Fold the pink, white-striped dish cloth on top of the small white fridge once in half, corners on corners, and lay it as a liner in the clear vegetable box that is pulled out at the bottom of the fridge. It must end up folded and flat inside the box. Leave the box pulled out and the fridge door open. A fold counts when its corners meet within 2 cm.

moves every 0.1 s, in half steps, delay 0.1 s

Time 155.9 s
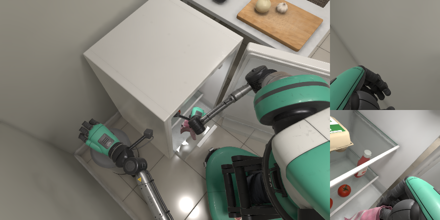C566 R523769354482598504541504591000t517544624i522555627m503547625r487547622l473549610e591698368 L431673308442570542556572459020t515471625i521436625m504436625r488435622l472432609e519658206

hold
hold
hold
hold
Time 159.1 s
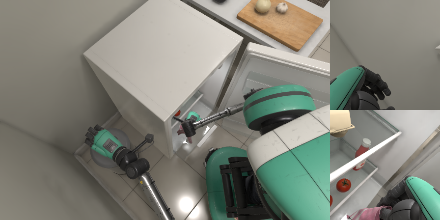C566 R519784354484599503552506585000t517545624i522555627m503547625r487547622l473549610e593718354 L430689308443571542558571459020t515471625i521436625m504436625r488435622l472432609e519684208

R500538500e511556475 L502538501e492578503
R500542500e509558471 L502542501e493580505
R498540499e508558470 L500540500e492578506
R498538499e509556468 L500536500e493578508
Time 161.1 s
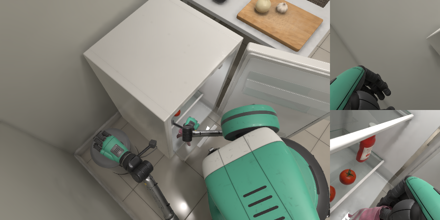C566 R518803354483598503552506585000t517545624i522555627m503547625r487547622l473549610e598752329 L431707308442570542557572459020t515471625i521436625m504436625r488435622l472432609e515729215

hold
hold
hold
hold
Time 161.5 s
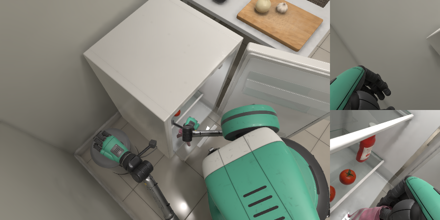C566 R518803354483598503552506585000t517545624i522555627m503547625r487547622l473549610e598752329 L431707308442570542557572459020t515471625i521436625m504436625r488435622l472432609e515730215

hold
hold
hold
hold
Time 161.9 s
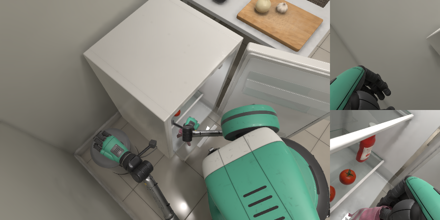C566 R518803354483598503552506585000t517545624i522555627m503547625r487547622l473549610e598752329 L431707308442570542557572459020t515471625i521436625m504436625r488435622l472432609e515730215

hold
R489506488491502508500e499500507
R478512476483502514500e498498514
R471514470480502517500e497498519
R469516468479504519500e496498520
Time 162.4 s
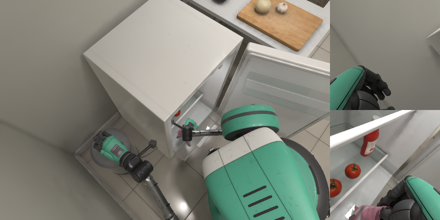C566 R514805350476597496552516584000t517545624i522555627m503547625r487547622l473549610e598752331 L431707308442570542557572459020t515471625i521436625m504436625r488435622l472432609e515730215

R471520472479504516500e495498522
R479520482482504511500e495498525
R493524499492504503500e494496529
R510528519501504496500e496496523
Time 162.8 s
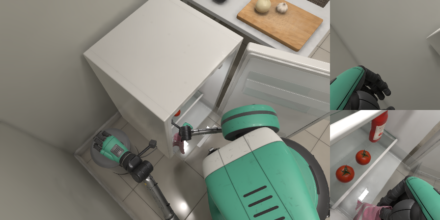C566 R508809345466593484552532579000t517545624i522555627m503547625r487547622l473549610e596751335 L431707308442570542557572459020t515471625i521436625m504436625r488435622l472432609e515730215

R527530539508504491500e501494517
R541536551510506485500e507494514
R540540552509504489500
R536540547505502494500
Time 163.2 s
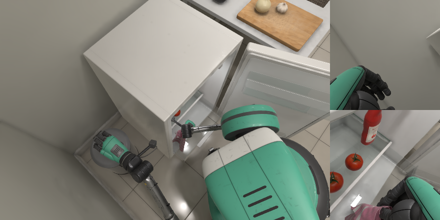C566 R515817354473596490557524579000t517545624i522555627m503547625r487547622l473549610e597750340 L431707308442570542557572459020t515471625i521436625m504436625r488435622l472432609e515730215

R534540540503502497500
R533542536
R530544533503500500500
R531544534
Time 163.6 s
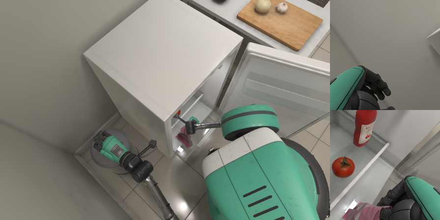C566 R522826362475596492558522579000t517545624i522555627m503547625r487547622l473549610e600748341 L431707308442570542557572459020t515471625i521436625m504436625r488435622l472432609e515730215

R533546536e507492511
R533548536e504492514
R534550540
R537552540499500502500
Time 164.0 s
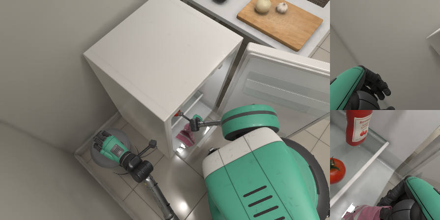C566 R528837370475597493558521579000t517545624i522555627m503547625r487547622l473549610e601747343 L431707308442570542557572459020t515471625i521436625m504436625r488435622l472432609e515730215

R537552540497500503500
R537554542495500503500
R539558544495500503500
R539560547495500503500
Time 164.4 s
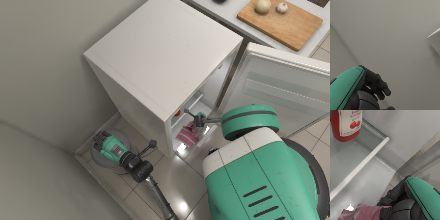C566 R536849379473596490557524578000t517545624i522555627m503547625r487547622l473549610e601746345 L431707308442570542557572459020t515471625i521436625m504436625r488435622l472432609e515730215

R543566548495500503500e476504519
R545570552493500505500
R547568553493500505500
R543562548493502505500
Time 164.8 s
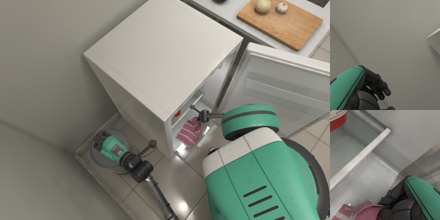C566 R545864390470594485556530577000t517545624i522555627m503547625r487547622l473549610e595747348 L431707308442570542557572459020t515471625i521436625m504436625r488435622l472432609e515730215

R540554542499502504500
R537546537503502503500
R532538530503502503500
R526528525
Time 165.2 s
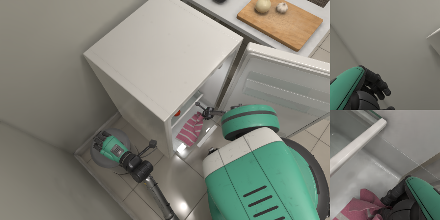C566 R553876399466593484556533576000t517545624i522555627m503547625r487547622l473549610e583751350 L431707308442570542557572459020t515471625i521436625m504436625r488435622l472432609e515730215

R518514516503502500500
hold
R504500501501502498500
hold
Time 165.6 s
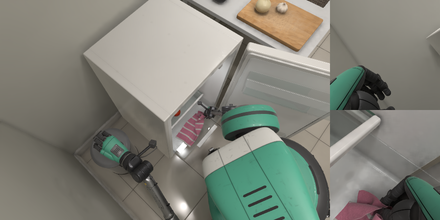C566 R556879401465593486556533576000t517545624i522555627m503547625r487547622l473549610e572752351 L431707308442570542557572459020t515471625i521436625m504436625r488435622l472432609e515730215

hold
hold
R494488492
R489474485502502501500
R488462480502504501500
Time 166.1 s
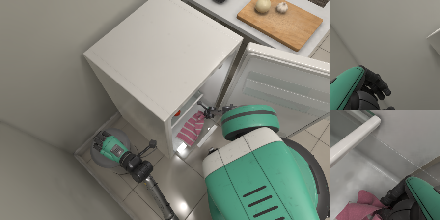C566 R555878401465593486557533576000t517545624i522555627m503547625r487547622l473549610e575752350 L431708308442570542557572459020t515471625i521436625m504436625r488435622l472432609e515730215

R487458478500504503500
R484456476502504504500
R482454472502506504500e557482491
R479446466503508505500e556480487
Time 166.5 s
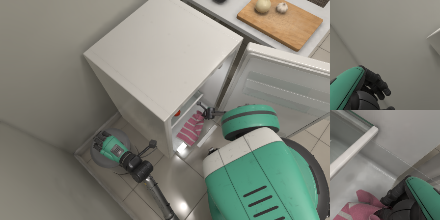C566 R552869396464593489558532575000t517545624i522555627m503547625r487547622l473549610e592749349 L431707308442570542557572459020t515471625i521436625m504436625r488435622l472432609e515730215

R475438458505510507500e556480477
R477434454505514510500
R481438452507516511500
R490448450509516511500
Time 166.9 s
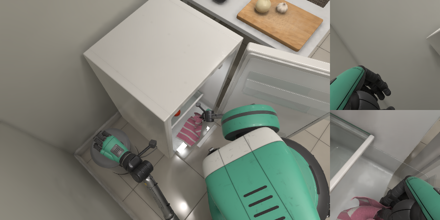C566 R548856388459591495563532571000t517545624i522555627m503547625r487547622l473549610e604744344 L431707308442570542557572459020t515471625i521436625m504436625r488435622l472432609e515729215

R500460450509516511500
R505472454509516511500
R507478461508514509500
R504488477505508507500e512496474
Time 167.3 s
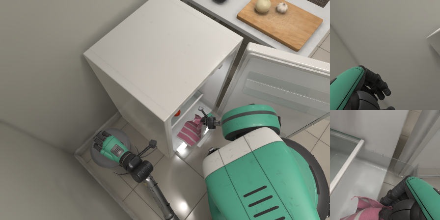C566 R547846379453588507569532565000t517545624i522555627m503547625r487547622l473549610e612743332 L431707308442570542557572459020t515471625i521436625m504436625r488435622l472432609e515730215

R502496491e504498495
hold
hold
hold
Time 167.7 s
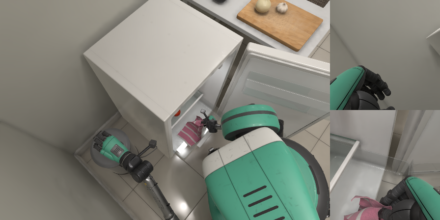C566 R548844376451586511570532564000t517545624i522555627m503547625r487547622l473549610e614742328 L431707308442570542557572459020t515471625i521436625m504436625r488435622l472432609e515730215

hold
R500500500
hold
hold
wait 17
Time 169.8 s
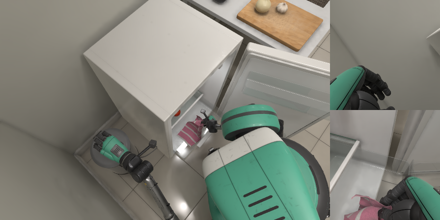C566 R548845376451586510570532564000t517545623i523555627m503547625r487547622l473549610e614742328 L431707308442570542557572459020t515471625i521436625m504436625r488435622l472432609e515730215

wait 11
R501514517497496497500
R504530535492492493500
R506540545491488492500
R507542548492488491500
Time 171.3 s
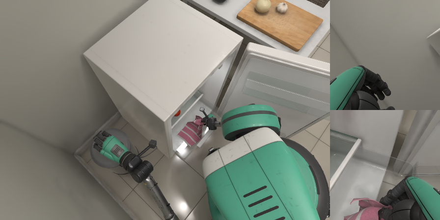C566 R548849381453588505568533565000t517545623i523555627m503547625r487547622l473549610e612743332 L431707308442570542557572459020t515471625i521436625m504436625r488435622l472432609e515730215

R508544546492488491500
R509544545492490491500
R512544539494492492500t505540474e459510541
R513546534494492495500
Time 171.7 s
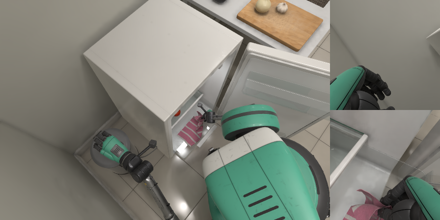C566 R550859390458591496565532569000t517546623i523555627m503547625r487547622l473549610e604745342 L431707308442570542557572459020t515471625i521436625m504436625r488435622l472432609e515730215

R515548531495494496500
R515550529497494495500
R516550527497494495500
R516546524498496496500
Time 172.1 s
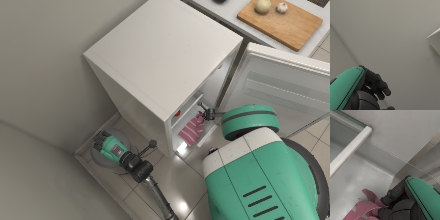C566 R553871396462592491562533571000t517546623i523556627m503547625r487547622l473549610e593749348 L431707308442570542557572459020t515471625i521436625m504436625r488435622l472432609e515730215

R516538521498496496500
R513532516
R508516512
R505504504500500497500
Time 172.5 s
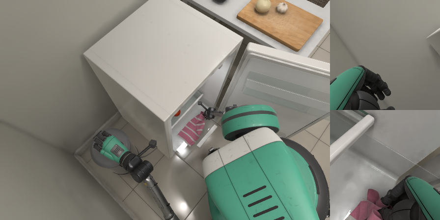C566 R555879400463592489561533572000t517546623i523556627m503547624r487547622l473549610e576752350 L431707308442570542557572459020t515471625i521436625m504436625r488435622l472432609e515730215

hold
hold
hold
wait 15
R502500501t503530482i496475489m501495496r500504500l498504500
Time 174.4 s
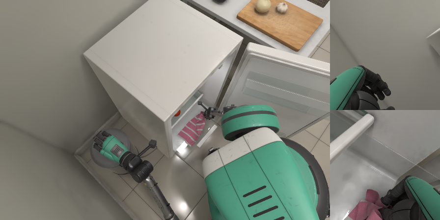C566 R556879401464593489561532572000t516546623i523556627m503547624r487547622l473549610e574752350 L431707308442570542557572459020t515471625i521436625m504436625r488435622l472432609e515730215

R503500503501500498500t500504496i498495497m500510500r499514501l497513501
R503498503t499480501i498508498m500522502r500523500l498521501
R503498503503500500500t499473502i498515499m501525502r500518500l501520500
R503498503503500500500t499472502i499518498m501518500r501509499l502512499
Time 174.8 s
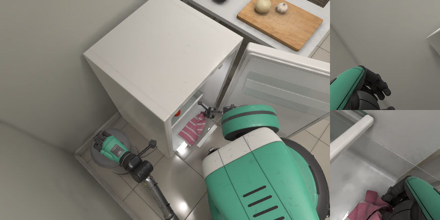C566 R556879401465593489562531572008t516538623i521559626m503562626r487565622l470565611e573752350 L431707308442570542557572459020t515471625i521436625m504436625r488435622l472432609e515730215

R503498503501500498500t499488500i500510499m501507499r500505500l502506499
R503496503503500497500t500498500m500501500
R504490501503500497500r500503500
R504484498504500495500
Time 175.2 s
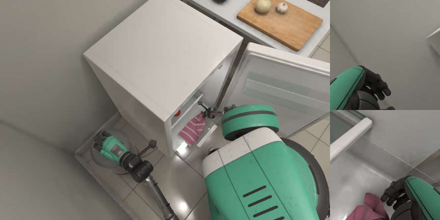C566 R557878402466594491562529573038t515520624i521573625m504573625r487572622l473574610e574752350 L431707308442570542557572459020t515471625i521436625m504436625r488435622l472432609e515730215

R506478500505500497500t500501500i500499501
R503470500505500497500
R503460497
R500450494502500501500e566472509
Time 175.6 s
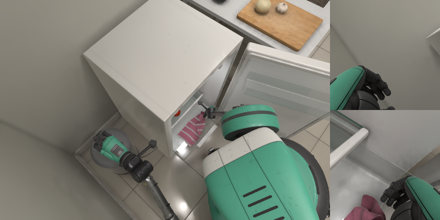C566 R558872402469595495563524574036t515521624i521572626m504573626r487573622l473574610e585751350 L431707308442570542557572459020t515471625i521436625m504436625r488435622l472432609e515730215

R498442493e567466510
R495438493500500503500e563466509
R497442495e553468506
R495452496500500503500e539472504
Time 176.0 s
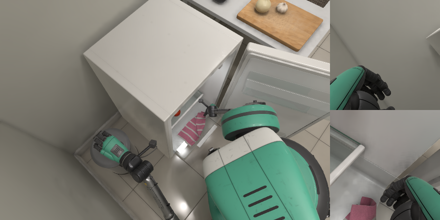C566 R558860400469595495563524574036t515521624i521572626m504573626r487573622l473574610e599744351 L431708308442570542557572459020t515471625i521436625m504436625r488435622l472432609e515730215

R497472497e521484503
Re507496501
hold
R498500499
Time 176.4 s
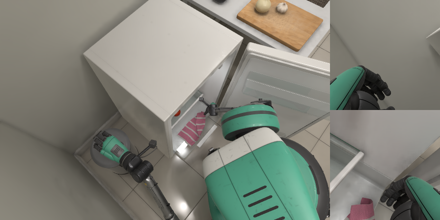C566 R557855400468595496562525574036t515521624i521572626m504573626r487573622l473574610e605740352 L431708308442570542557572459020t515471625i521436625m504436625r488435622l472432609e515730215

R497502497500498500500
R486512488501488496500
R476524479501476493500
R468532473501468493500
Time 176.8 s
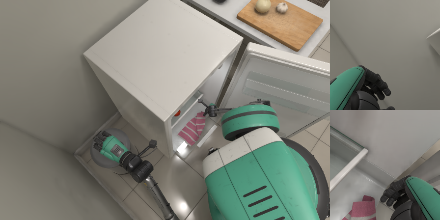C566 R555857398470595494558523578036t515521624i521572626m504573626r487573622l473574610e604741352 L431707308442570542557572459020t515471625i521436625m504436625r488435622l472432609e515730215

R465534470501464490500
R465532470501464490500
R465528473502464491500
R468526476504464493500e468512504
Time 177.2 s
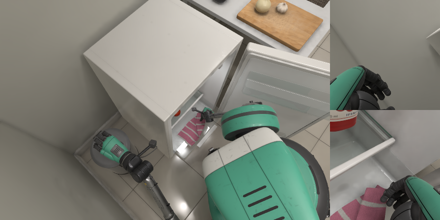C566 R548864392479597488537520591036t515521624i521572626m504573626r487573622l473574610e597745351 L431707308442570542557572459020t515471625i521436625m504436625r488435622l472432609e515730215

R471522478504464493500
R473516482504464493500
R475514484502464491500
R475514484502462494500
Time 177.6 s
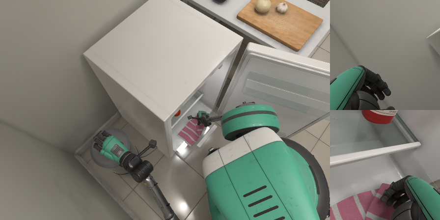C566 R542869387488598486512515598036t515521624i521572626m504573626r487573622l473574610e590748352 L431707308442570542557572459020t515471625i521436625m504436625r488435622l472432609e515730215

R475514484502462494500
R475512484504464493500
R473512485505464494500
R478512486504464495500
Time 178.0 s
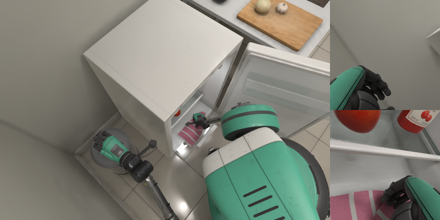C566 R537872383498599487485513598036t515521624i521572626m504573626r487573622l473574610e586749352 L431707308442570542557572459020t515471625i521436625m504436625r488435622l472432609e515730215

R478514486504464495500
R478516486504466498500
R480518486504470498500
R484520489503472500500
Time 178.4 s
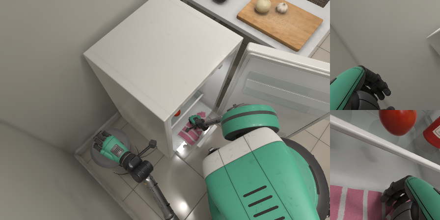C566 R532875381503599490461510591036t515521624i521572626m504573626r487573622l473574610e581751351 L431707308442570542557572459020t515471625i521436625m504436625r488435622l472432609e515730215

R487522491503474503500
R490520494503480503500
R494518495502488501500
R498514496500494500500
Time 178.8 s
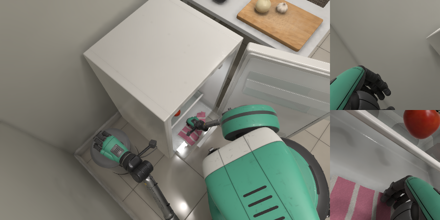C566 R529880379504600493445508583036t515521624i521572626m504573626r487573622l473574610e574754346 L431707308442570542557572459020t515471625i521436625m504436625r488435622l472432609e515730215

R500510497
R500508500
hold
R502502501
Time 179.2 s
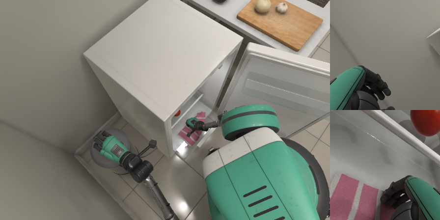C566 R529883379504600493444508582036t515521624i521572626m504573626r487573622l473574610e569755344 L431707308442570542557572459020t515471625i521436625m504436625r488435622l472432609e515730215

hold
hold
hold
R503504497
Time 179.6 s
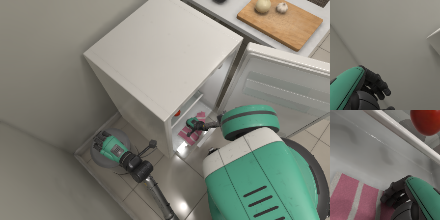C566 R529883379504600493444508582036t515521624i521572626m504573625r487573622l473574610e568755343 L431707308442570542557572459020t515471625i521436625m504436625r488435622l472432609e515730215

R505508497
Ri500501500
Ri500502500
R505506494
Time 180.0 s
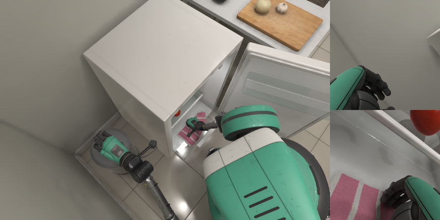C566 R529883379503600494444507583035t515521624i521571625m504572625r487573622l473574610e565755342 L431707307442570542557572459020t515471625i521436625m504436625r488435622l472432609e515730215

hold
R504506493i500502500
R494506482i500503501
R483504470
R473504461
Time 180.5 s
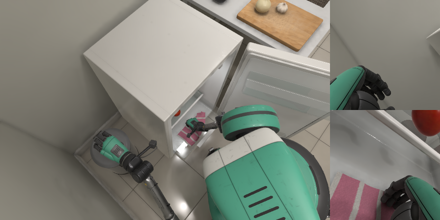C566 R528883377503600494444506583035t515521624i521571625m504572625r487573622l473574610e566756342 L431707308442570542557572459020t515471625i521436625m504436625r488435622l472432609e515730215

R469504460
R468504457
R471504460
R472504462i501503501
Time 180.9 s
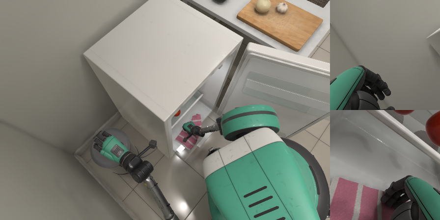C566 R522883370504600494444507583036t515521624i521572625m504572625r487573622l473574610e566756339 L431707307442570542557572459020t515471625i521436625m504436625r488435622l472432609e515730215

R475504465m500501500
R475504465
R476504466i501503501
R476504466
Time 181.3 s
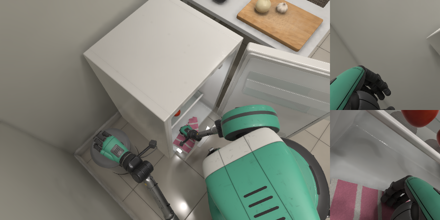C566 R517883363504600494444507583036t515521624i521572625m504573625r487573622l473574610e564757336 L431707308442570542557572459020t515471625i521436625m504436625r488435622l472432609e515730215

R478504471
R482504474i501503501
R485502477m500499500
R492490488
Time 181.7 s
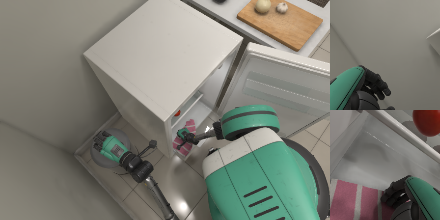C566 R512883358504600494444507583037t515521624i521573625m504573625r487573622l473574610e562758333 L431707308442570542557572459020t515471625i521436625m504436625r488435622l472432609e515730215

R500478500
R512468520500496500500i499499500e560492538
R523466535498490499500i499498499e559484551
R532470546497486497500i499498499
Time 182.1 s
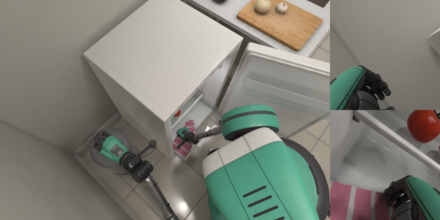C566 R513878360505600494442508581037t515521624i521574626m504572625r487573622l473574610e570757337 L431707308442570542557572459020t515471625i521436625m504436625r488435622l472432609e515730215

R534474550496486499500
R535480551497486500500i500499500
R532486549498486499500
R532490546498488499500
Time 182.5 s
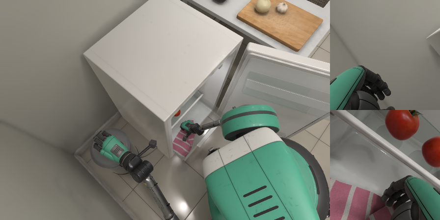C566 R520873370507599492434510575036t515521624i521572625m504572625r487573622l473574610e580752348 L431707308442570542557572459020t515471625i521436625m504436625r488435622l472432609e515730215

R532492543498490499500
R528494538498492499500
R522496529498492499500
R513498519
